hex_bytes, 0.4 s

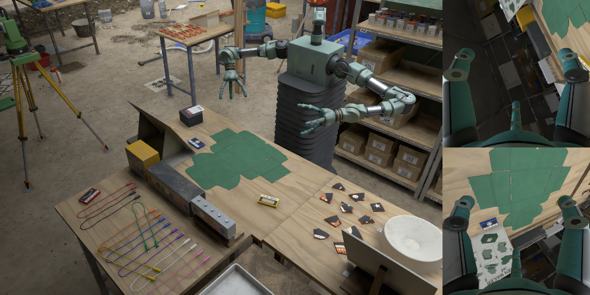R 28 997 1827, 6 85 -52, 9 -53 -85, 142, tips 0 -82 147, 71 41 147, -71 41 147. L 366 944 1458, -99 10 -9, 9 99 11, 142, tips 0 82 147, 71 -41 147, -71 -41 147. Base. Camera 2030, -2 60 80, 100 4 0

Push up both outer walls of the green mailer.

80080080080080080000080080080080080080080080080094897A921534952765000800800800800800800800800800800800800
